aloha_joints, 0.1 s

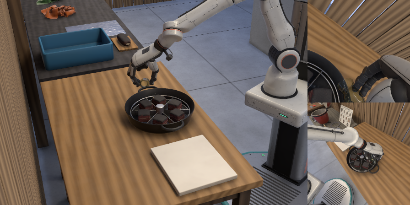R joints 39 17 104 -38 29 20, 533 -436 131, -13 -13 -98, 70 -71 0, 42, tips 21 34 177, 34 97 178, 9 97 178, -15 61 79, -31 59 72. Torso joints 495. Camera 1654 835 1042, -58 -63 -52, -72 69 -2
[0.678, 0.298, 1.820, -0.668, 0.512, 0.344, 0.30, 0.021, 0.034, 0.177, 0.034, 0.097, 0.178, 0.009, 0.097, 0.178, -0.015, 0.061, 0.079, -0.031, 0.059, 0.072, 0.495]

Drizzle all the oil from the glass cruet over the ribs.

[0.738, 0.364, 1.732, -0.325, 0.455, 0.141, 0.19, 0.023, 0.049, 0.173, 0.033, 0.090, 0.176, 0.009, 0.089, 0.176, -0.015, 0.061, 0.079, -0.030, 0.059, 0.072, 0.495]
